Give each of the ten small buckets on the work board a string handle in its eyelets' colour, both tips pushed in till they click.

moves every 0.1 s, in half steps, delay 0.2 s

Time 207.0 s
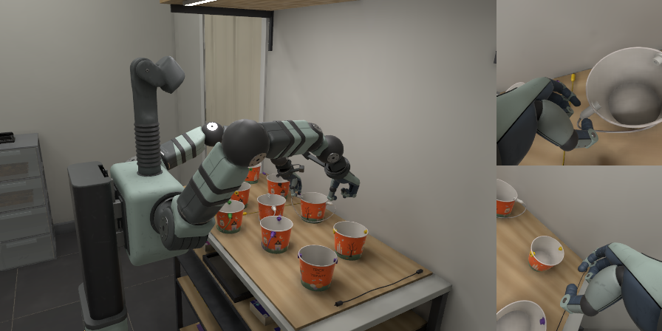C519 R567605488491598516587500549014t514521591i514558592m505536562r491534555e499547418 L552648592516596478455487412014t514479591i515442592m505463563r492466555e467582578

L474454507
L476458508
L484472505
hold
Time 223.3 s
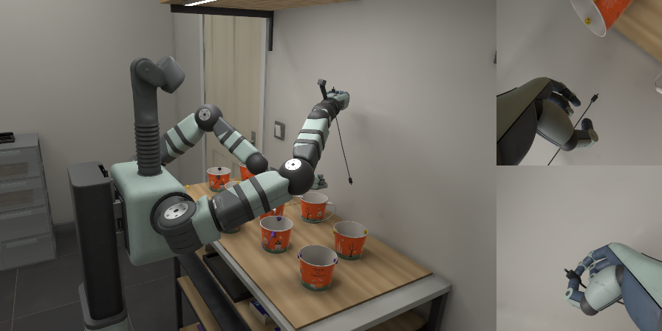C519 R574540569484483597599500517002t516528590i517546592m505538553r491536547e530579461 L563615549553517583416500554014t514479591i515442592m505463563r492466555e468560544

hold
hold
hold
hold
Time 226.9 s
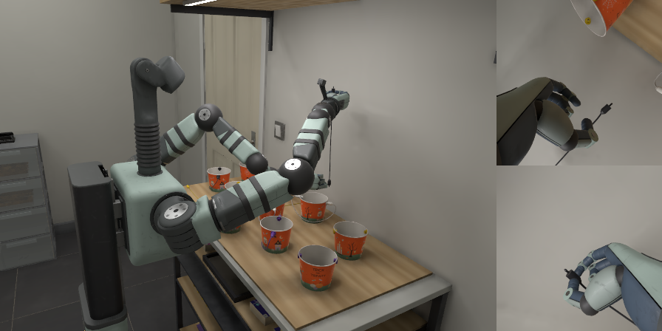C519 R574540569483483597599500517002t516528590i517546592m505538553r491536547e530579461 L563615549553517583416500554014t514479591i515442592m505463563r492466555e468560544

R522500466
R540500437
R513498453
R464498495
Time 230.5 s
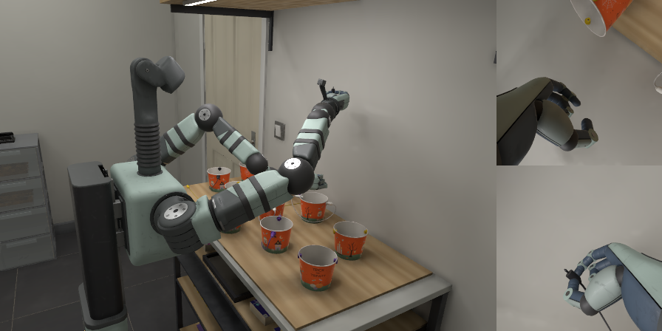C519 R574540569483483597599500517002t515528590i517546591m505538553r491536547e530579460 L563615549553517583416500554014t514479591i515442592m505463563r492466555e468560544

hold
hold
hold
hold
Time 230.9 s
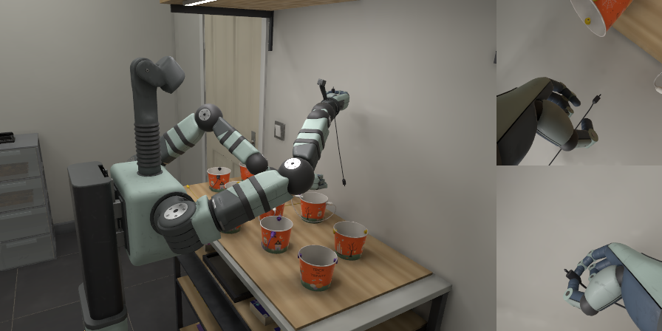C519 R574540569483483597599500517002t515528590i517546591m505538553r491536547e530579460 L563615549553517583416500554014t514479591i515442592m505463563r492466555e468560544

hold
hold
hold
hold
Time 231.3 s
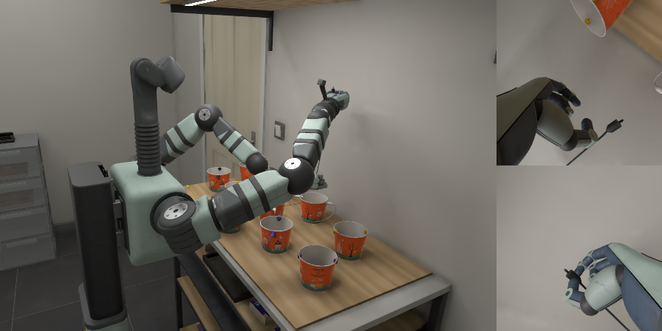C519 R574540569483483597599500517002t515528590i517546591m505538553r491536547e530579460 L563615549553517583416500554014t514479591i515442592m505463563r492466555e468560544

hold
hold
hold
hold
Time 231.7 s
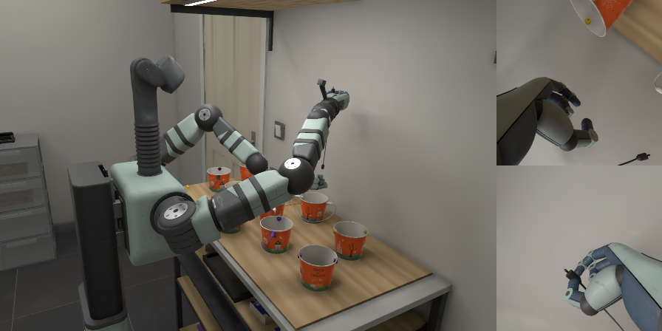C519 R574540569483483597599500517002t515528590i517546591m505538553r491536547e530579460 L563615549553517583416500554014t514479591i515442592m505463563r492466555e468560544

hold
hold
hold
hold
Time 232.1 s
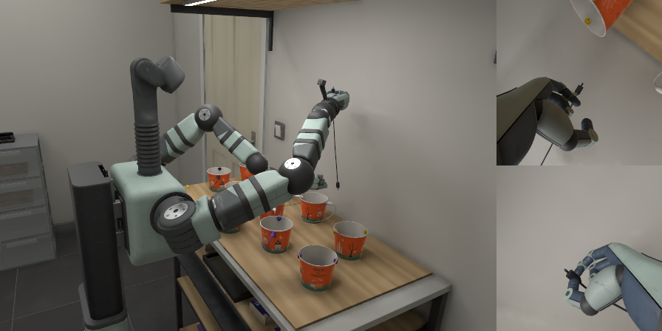C519 R574540569483483597599500517002t515528590i517546591m505538553r491536547e530579460 L563615549553517583416500554014t514479591i515442592m505463563r492466555e468560544

hold
hold
hold
hold
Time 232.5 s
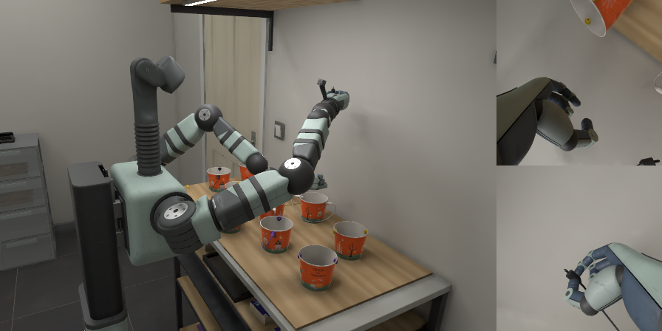C519 R574540569483483597599500517002t515528590i517546591m505538553r491536547e530579460 L563615549553517583416500554014t514479591i515442592m505463563r492466555e468560544

hold
hold
hold
hold
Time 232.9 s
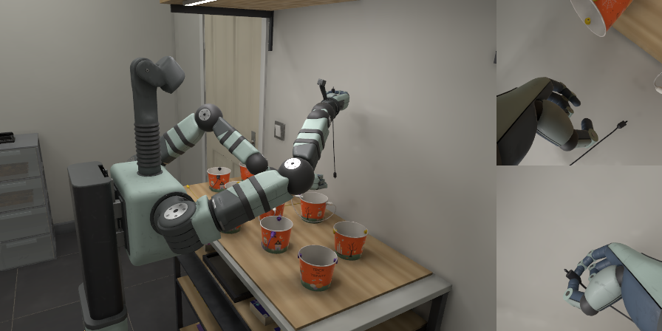C519 R574540569483483597599500517002t515528590i517546591m505538553r491536547e530579460 L563615549553517583416500554014t514479591i515442592m505463563r492466555e468560544

hold
hold
hold
hold
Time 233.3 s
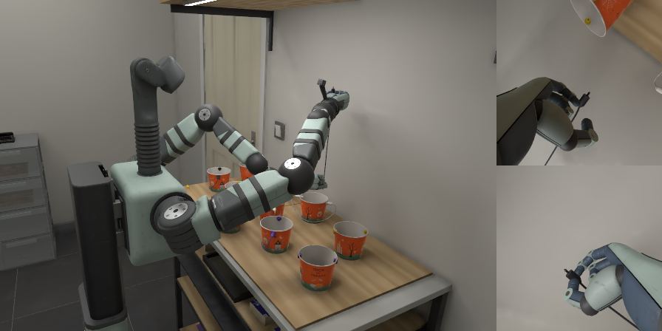C519 R574540569483483597599500517002t515528590i517546591m505538553r491536547e530579460 L563615549553517583416500554014t514479591i515442592m505463563r492466555e468560544

Rt502510496
hold
R496498485e506510492
R497498445
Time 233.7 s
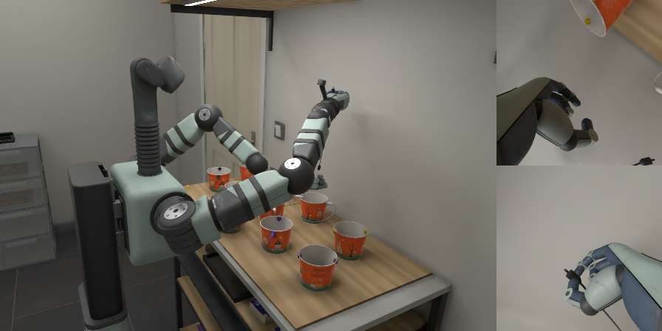C519 R574540569483483597599500517002t516528590i517546591m505538553r491536547e530579460 L563615549553517583416500554014t514479591i515442592m505463563r492466555e468560544

R492498436
R476496490
R463498560
R467500602
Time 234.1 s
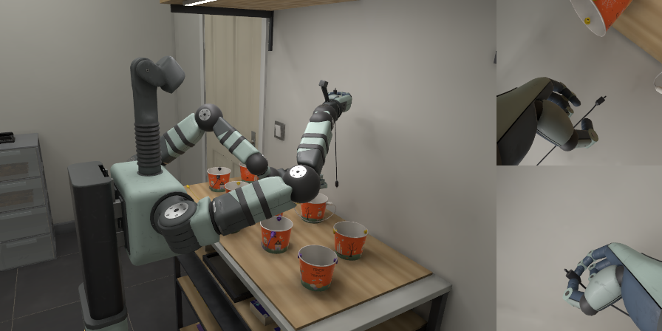C519 R574541561484483597599500516002t516528590i517546591m505538553r491536547e532581452 L563615549553517583416500554014t514479591i515442592m505463563r492466555e468560544

R488500581
R519498507
R534498450
R525498450
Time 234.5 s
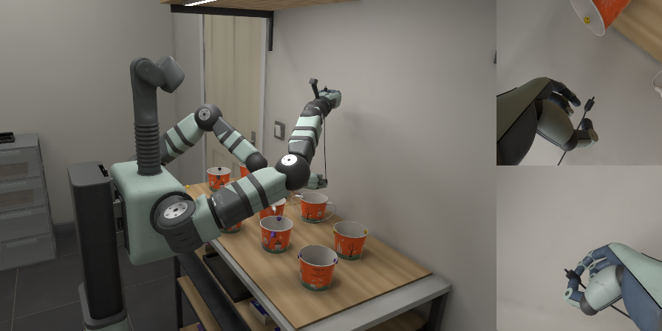C519 R569541576483483597599500517002t516528590i517546591m505538553r491536547e529578465 L562615550553517583416500554014t514479591i515442592m505463563r492466555e468560544

hold
hold
hold
hold
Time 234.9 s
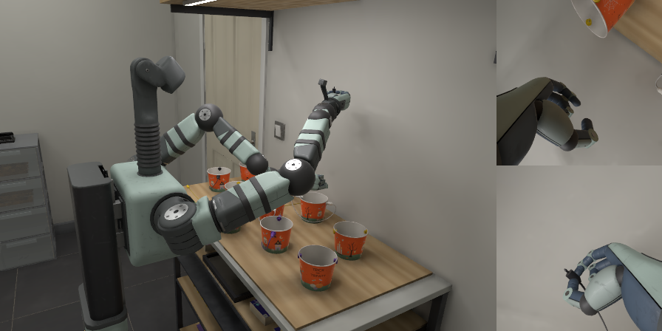C519 R575540568484482597599500517002t516528590i517546591m505538553r491536547e530579460 L563615548553517583416500554014t514479591i515442592m505463563r492466555e468560544

hold
R496496494
hold
R496498498
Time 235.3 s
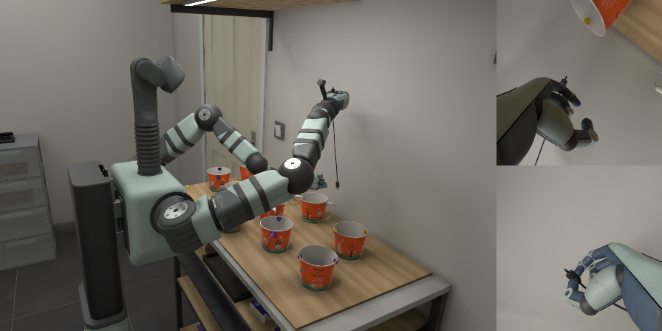C519 R574541569483483597599500517002t516528590i517546591m505538553r491536547e530579461 L563615549553517583416500554014t514479591i515442592m505463563r492466555e468560544

hold
hold
hold
hold
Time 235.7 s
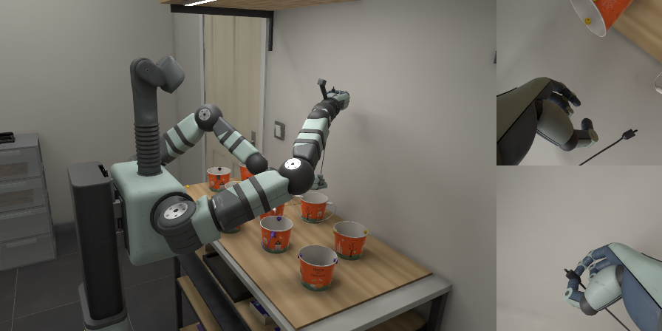C519 R574540569483483597599500517002t516528590i517546591m505538553r491536547e530579460 L563615549553517583416500554014t514479591i515442592m505463563r492466555e468560544

hold
hold
hold
hold
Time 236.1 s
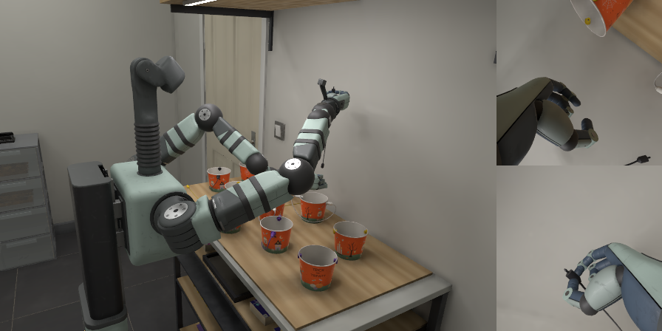C519 R574540569483483597599500517002t516528590i517546591m505538553r491536547e530579460 L563615549553517583416500554014t514479591i515442592m505463563r492466555e468560544

hold
hold
hold
hold
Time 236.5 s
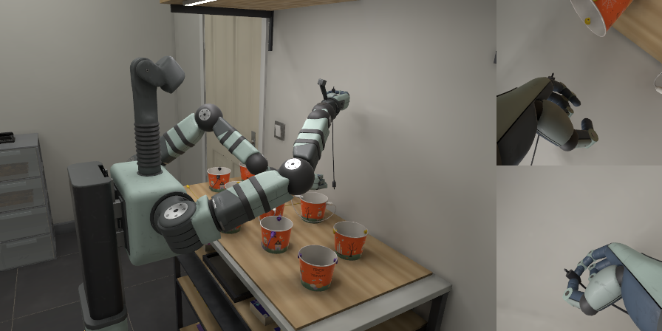C519 R574540569483483597599500517002t516528590i517546591m505538553r491536547e530579460 L563615549553517583416500554014t514479591i515442592m505463563r492466555e468560544

hold
hold
hold
hold
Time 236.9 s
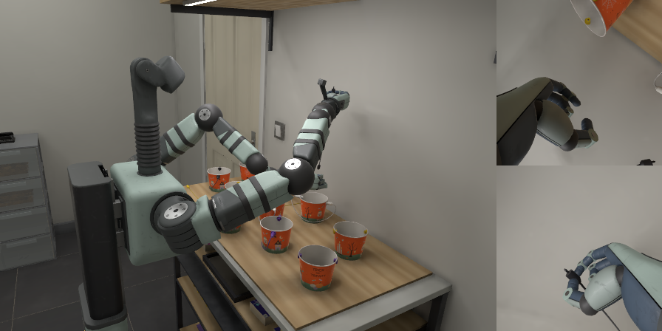C519 R574540569483483597599500517002t516528590i517546591m505538553r491536547e530579460 L563615549553517583416500554014t514479591i515442592m505463563r492466555e468560544

hold
hold
hold
hold
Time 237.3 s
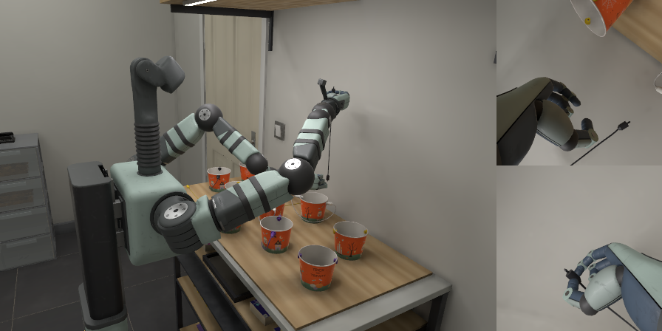C519 R574540569483483597599500517002t516528590i517546591m505538553r491536547e530579460 L563615549553517583416500554014t514479591i515442592m505463563r492466555e468560544

hold
hold
hold
hold
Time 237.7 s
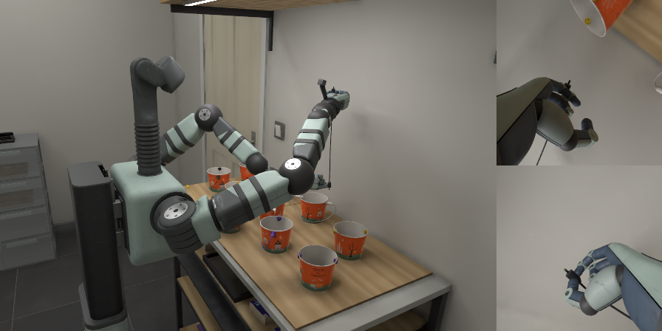C519 R574540569483483597599500517002t516528590i517546591m505538553r491536547e530579460 L563615549553517583416500554014t514479591i515442592m505463563r492466555e468560544

hold
hold
hold
hold
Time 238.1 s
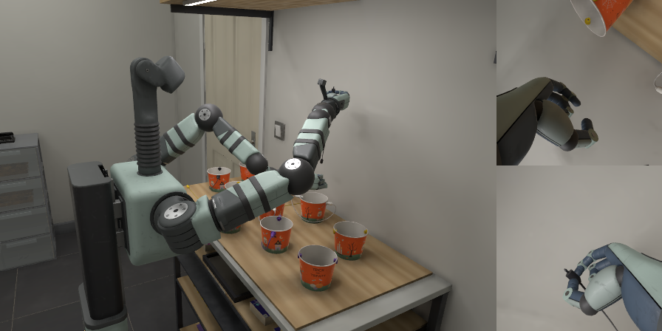C519 R574540569483483597599500517002t516528590i517546591m505538553r491536547e530579460 L563615549553517583416500554014t514479591i515442592m505463563r492466555e468560544

hold
hold
hold
hold
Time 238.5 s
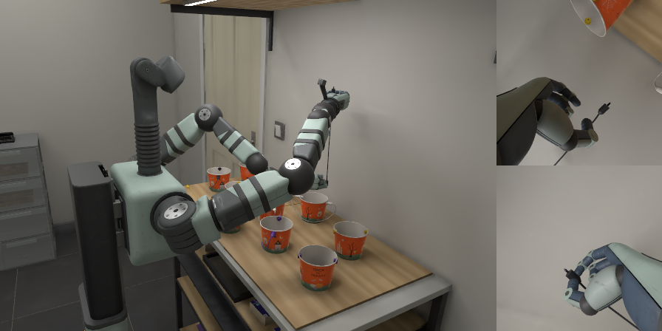C519 R574540569483483597599500517002t516528590i517546591m505538553r491536547e530579460 L563615549553517583416500554014t514479591i515442592m505463563r492466555e468560544

hold
hold
hold
hold
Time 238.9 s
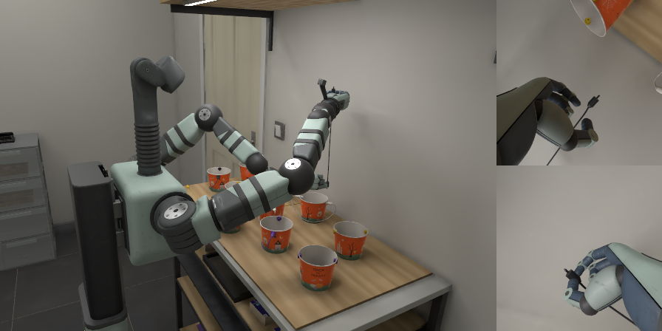C519 R574540569483483597599500517002t516528590i517546591m505538553r491536547e530579460 L563615549553517583416500554014t514479591i515442592m505463563r492466555e468560544

hold
hold
hold
hold
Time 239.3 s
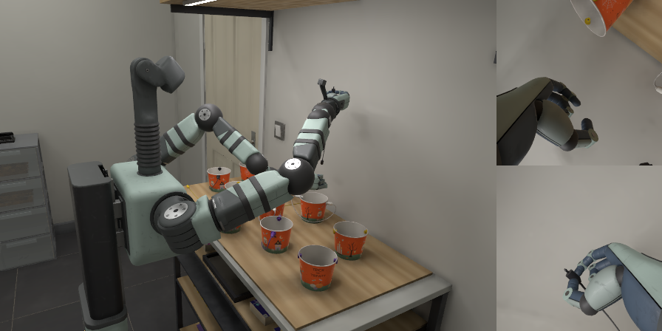C519 R574540569483483597599500517002t516528590i517546591m505538553r491536547e530579460 L563615549553517583416500554014t514479591i515442592m505463563r492466555e468560544

hold
hold
hold
hold
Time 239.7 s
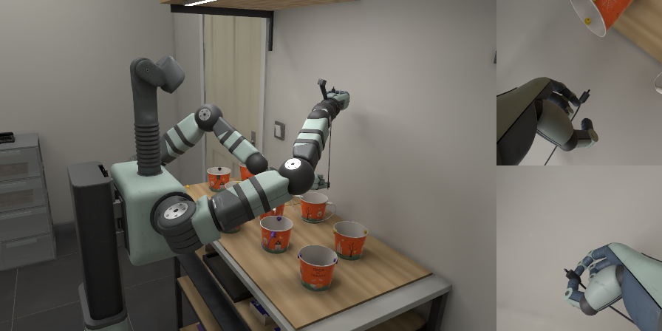C519 R574540569483483597599500517002t516528590i517546591m505538553r491536547e530579460 L563615549553517583416500554014t514479591i515442592m505463563r492466555e468560544

hold
hold
hold
hold
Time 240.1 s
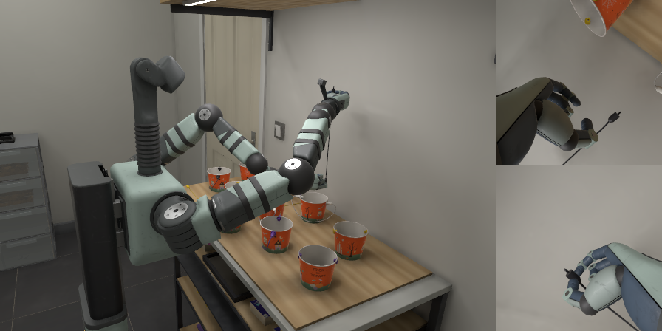C519 R574540569483483597599500517002t516528590i517546591m505538553r491536547e530579460 L563615549553517583416500554014t514479591i515442592m505463563r492466555e468560544

hold
R494498477
R492498462
R483498498
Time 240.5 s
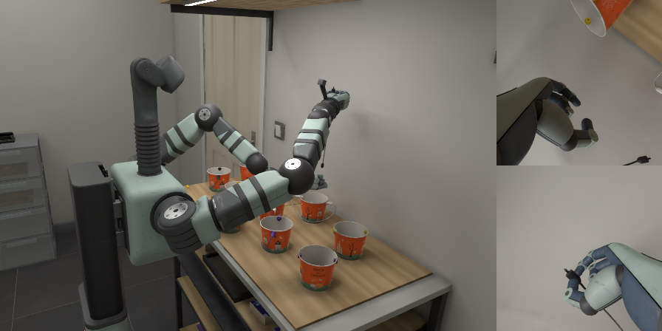C519 R574540568483483597599500517002t516528590i517546591m505538553r491536547e530579460 L563615549553517583416500554014t514479591i515442592m505463563r492466555e468560544

R474498556e486500558
R475500586e477500585
R485502571
R506498501
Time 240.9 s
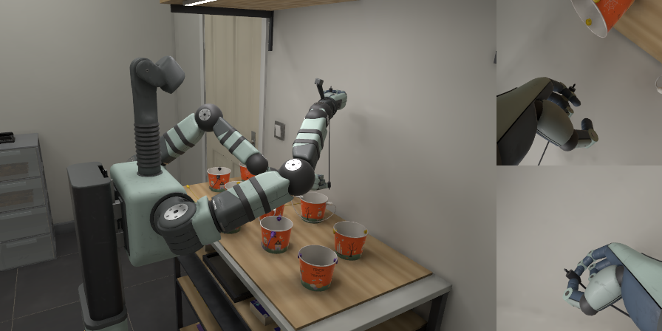C519 R571540571483482597599500517002t516528590i517546591m505538553r491536547e530579461 L563615548553517583416500554014t514479591i515442592m505463563r492466555e468560544

R522496437
R521496432
R507498468
hold
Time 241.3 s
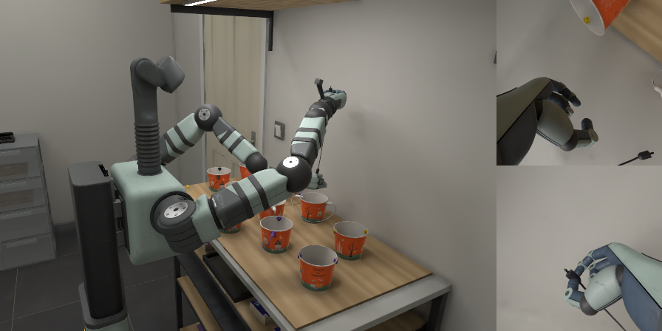C519 R574540570484483597599500516002t516528590i517546591m505538553r491536547e529579463 L562615549553517583416500554014t514479591i515442592m505463563r492466555e468560544

hold
hold
hold
hold
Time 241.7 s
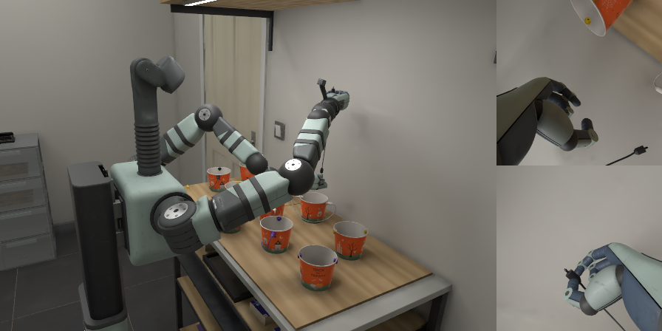C519 R574540569483483597599500517002t516528590i517546591m505538553r491536547e530579461 L563615549553517583416500554014t514479591i515442592m505463563r492466555e468560544

hold
R496498498
hold
hold
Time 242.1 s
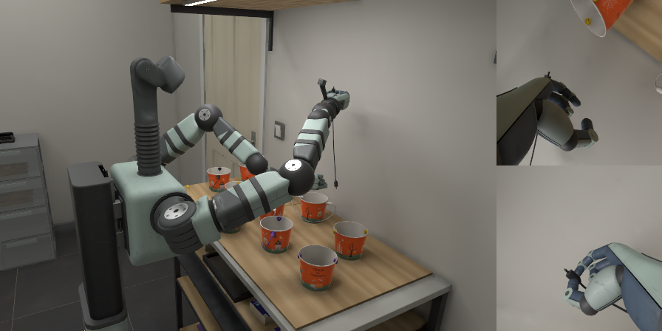C519 R574540568483482597599500517002t516528590i517546591m505538553r491536547e530579460 L563615549553517583416500554014t514479591i515442592m505463563r492466555e468560544

hold
Rt502510495i501490493
hold
hold
